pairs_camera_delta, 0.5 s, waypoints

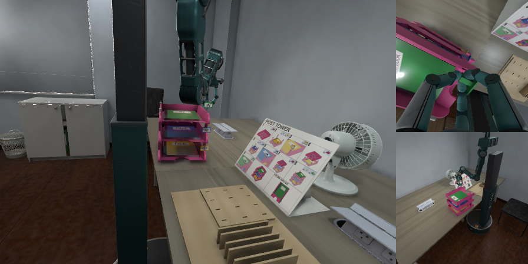R 50 -149 1079, -7 96 26, 16 27 -95, 8, tips 0 -10 152, 12 7 151, -11 7 152. Base. Camera 1211, 7 -96 -27

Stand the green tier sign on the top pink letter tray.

position x=+1 y=+2 z=+1 rotation rx=+0.4 ry=+0.1 rz=+0.1 grip=-8 thumb thumb_x=+0 thumb_y=+3 thumb_z=-1 index index_x=-15 index_y=-9 index_z=-9 middle middle_x=+15 middle_y=-8 middle_z=-9 | base forward=+0 left=+0 turn_left=+0.0
